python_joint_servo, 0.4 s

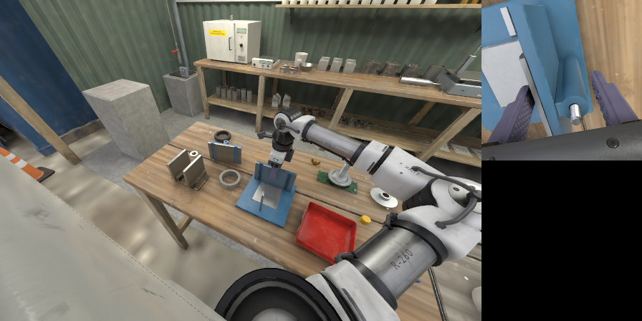R joints 41 101 -87 110 -78 89 -22, 687 118 90, -2 1 -100, 100 2 -2, 61. Torso joints 616. Base. Camera 243 38 561, 64 34 -69, 47 -88 0
arm.servo_j([0.723, 1.754, -1.522, 1.922, -1.364, 1.549, -0.386])
arm.gripper.move(0.061)
torso.move(0.616)
base.move(0.000, 0.000, 0.000)

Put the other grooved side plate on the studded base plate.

arm.servo_j([0.714, 1.839, -1.419, 1.865, -1.253, 1.627, -0.362])
arm.gripper.move(0.064)
